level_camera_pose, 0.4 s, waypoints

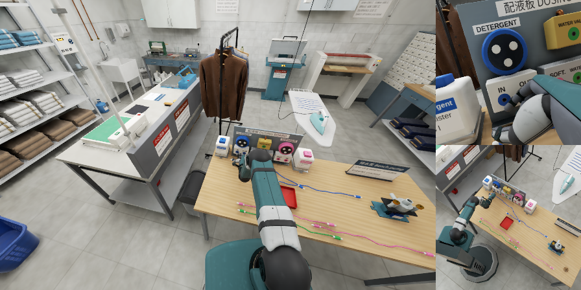R 138 852 758, -52 50 70, 71 -21 67, 19, tips 15 23 124, 15 71 125, 6 44 74. Base. Camera 1726, 0 69 72, 100 0 0
R534713439448550570571479567019t500500500i500500500m500500500 B500500500

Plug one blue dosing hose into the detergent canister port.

R540723438449547572574481565019t500501500i500499500m500500499
